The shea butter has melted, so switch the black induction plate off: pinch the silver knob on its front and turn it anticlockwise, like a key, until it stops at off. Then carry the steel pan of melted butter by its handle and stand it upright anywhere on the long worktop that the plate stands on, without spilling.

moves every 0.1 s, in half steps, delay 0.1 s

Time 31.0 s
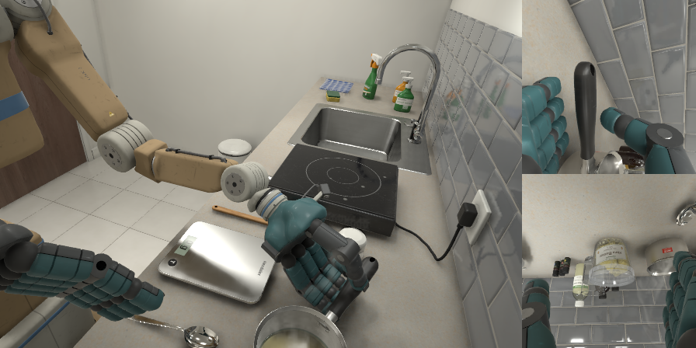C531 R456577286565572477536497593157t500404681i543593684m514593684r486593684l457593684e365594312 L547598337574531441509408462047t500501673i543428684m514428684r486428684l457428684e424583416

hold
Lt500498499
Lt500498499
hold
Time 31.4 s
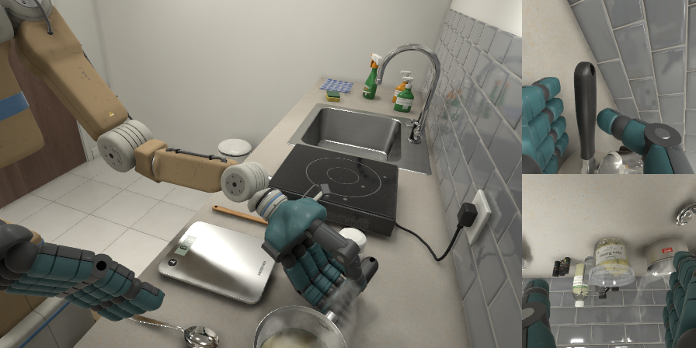C531 R456577286565572477536497593157t500404681i543593684m514593684r486593684l457593684e365594312 L547598337574531441509408462045t500498672i543427684m514427684r486427684l457427684e424583416

L498498502
L501498504
L501498504
hold
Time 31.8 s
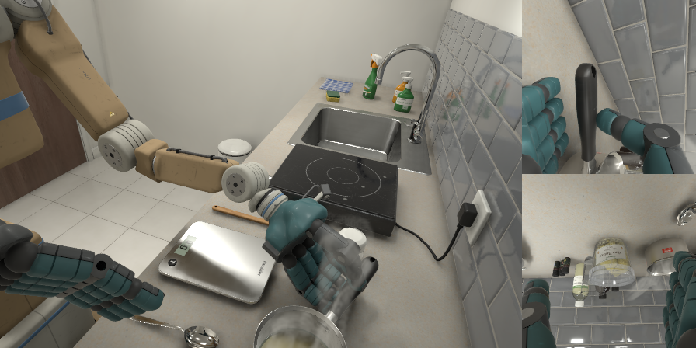C531 R456577286565572477536497593157t500404681i543593684m514593684r486593684l457593684e365594312 L547598337574531441509408462044t500497671i543427684m514427684r486427684l457427684e424583417

hold
hold
L487488508t500537509i500524501m500524501r500524501l500524501
L476480518t500556509i500520500m500520500r500520500l500520500
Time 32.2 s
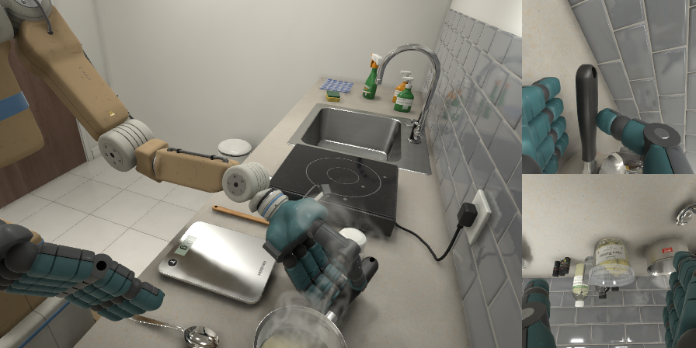C531 R456577286565572477536497593157t500404681i543593684m514593684r486593684l457593684e365594312 L546598338574531441509408462044t500500673i543430684m514430684r486430684l457430684e424583417

L462474528t500555509i500512500m500512500r500512500l500512500
L451470538t500550503i500495499m500495499r500495499l500495499
L442454545t500539500i500486500m500486500r500486500l500486500
L438434548t500531499i500483500m500483500r500483500l500483500
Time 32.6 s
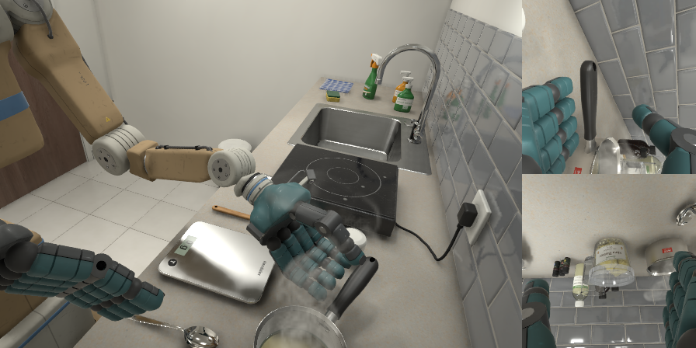C531 R456577286565572477536497593157t500404681i543593684m514593684r486593684l457593684e365594312 L536591346575531441509408462091t500556682i543439684m514439684r486439684l457439684e415590423

L444426543
L451430538
L460442530t500507499
L469456523
